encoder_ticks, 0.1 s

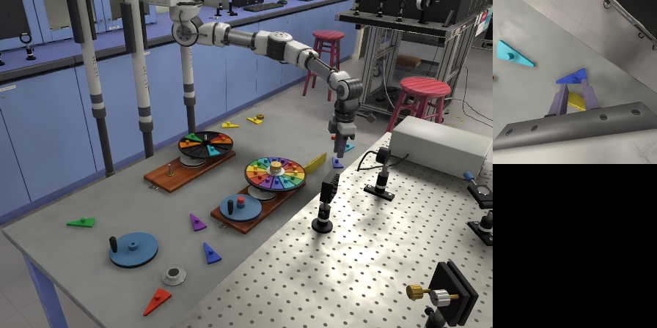R joints -17 86 97 52 -91 -82 -68, 903 -109 52, 0 0 -100, 54 -84 0, 26. Torso joints 636. Base. Camera 1122 -1282 693, -37 77 -52, 89 45 2
1858,3026,3155,2641,1010,1117,1274,26,636,0,0,2048

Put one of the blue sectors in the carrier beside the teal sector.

1864,3007,3158,2629,1021,1129,1278,26,636,0,0,2048
